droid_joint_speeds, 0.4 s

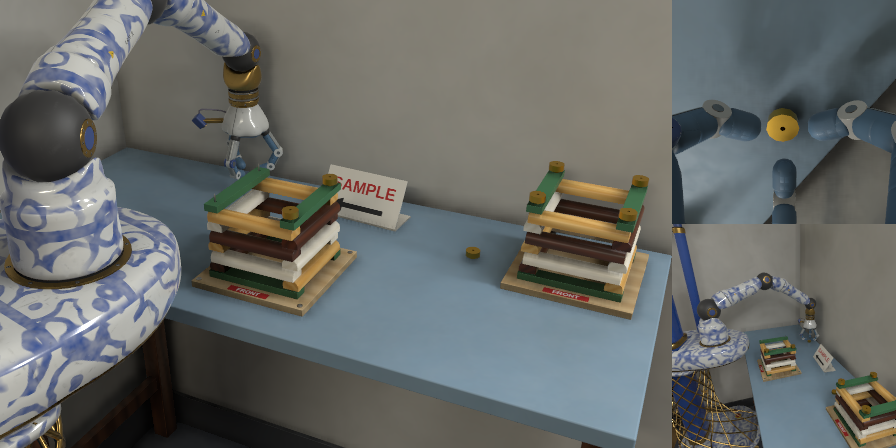R joints -32 66 -21 63 23 55 -3, 618 219 823, 0 0 -100, 98 21 0, 37, tips 0 -26 132, 23 13 132, -23 13 133. Torso joints 562. Base. Camera -430 -826 1463, 70 55 -46, 61 -79 0

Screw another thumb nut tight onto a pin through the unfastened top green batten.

[0.01, 0.08, 0.02, -0.03, 0.01, -0.06, 0.00, 0.74, 0.000, 0.000, 0.000, 0.000, 0.000, 0.000, 0.000, 0.000, 0.000, 0.000, 0.000, 0.000, 0.000]
